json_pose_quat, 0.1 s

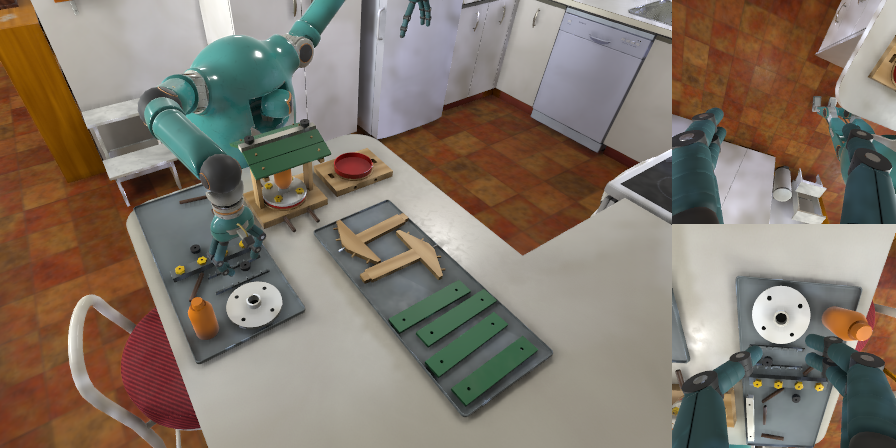R 557 -507 170, 0 -1 -100, -20 -98 0, 47, tips 0 -33 145, 12 31 146, -12 32 146. L 336 518 340, 0 0 -100, 0 -100 0, 126, tips 0 75 145, 12 -74 147, -12 -74 147. Base. Camera 1116 -854 874, -46 56 -69, 77 64 0
{"right": {"position": [0.557, -0.507, 0.170], "rotation": [0.003, 0.995, -0.098, 0.002], "gripper": 0.047, "thumb": [0.000, -0.033, 0.145], "index": [0.012, 0.031, 0.146], "middle": [-0.012, 0.032, 0.146]}, "left": {"position": [0.336, 0.518, 0.340], "rotation": [0.000, 1.000, -0.001, 0.002], "gripper": 0.126, "thumb": [0.000, 0.075, 0.145], "index": [0.012, -0.074, 0.147], "middle": [-0.012, -0.074, 0.147]}, "base": [0.000, 0.000, 0.000]}

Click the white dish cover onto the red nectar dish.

{"right": {"position": [0.557, -0.507, 0.166], "index": [0.012, 0.032, 0.146]}, "left": {"position": [0.336, 0.519, 0.340]}}
